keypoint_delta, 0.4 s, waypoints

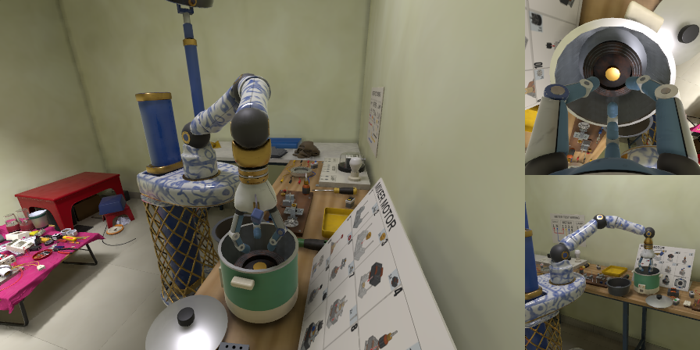R -26 312 443, 0 100 1, -90 0 43, 45, tips 0 -30 147, 26 15 146, -26 15 146. Base. Camera 467, -2 33 94, 100 5 0

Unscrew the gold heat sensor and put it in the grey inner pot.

R500564500505500498497500502i500500500m500500500 B500500500
